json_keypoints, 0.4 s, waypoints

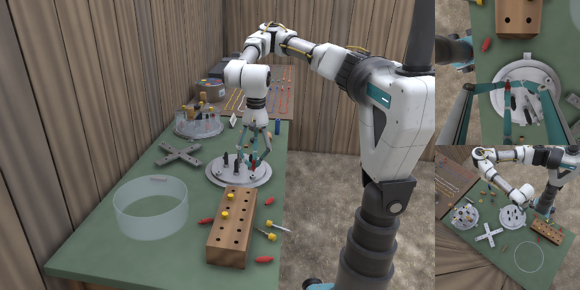R 351 -191 80, 0 0 -100, 72 -70 0, 10, tips 0 -11 199, 10 6 199, -10 6 199. Base. Camera 489 738 625, -2 -89 -45, -100 3 -2
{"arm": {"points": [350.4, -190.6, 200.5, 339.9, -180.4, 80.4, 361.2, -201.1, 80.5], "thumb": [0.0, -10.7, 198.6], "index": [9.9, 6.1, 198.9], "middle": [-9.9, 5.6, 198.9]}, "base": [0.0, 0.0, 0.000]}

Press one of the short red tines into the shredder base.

{"arm": {"points": [351.4, -191.5, 177.9, 344.4, -184.6, 57.9, 358.7, -198.5, 57.9], "thumb": [0.0, 0.6, 194.8], "index": [-6.4, -3.8, 192.3], "middle": [4.9, -3.2, 192.5]}, "base": [0.0, -0.1, 0.000]}
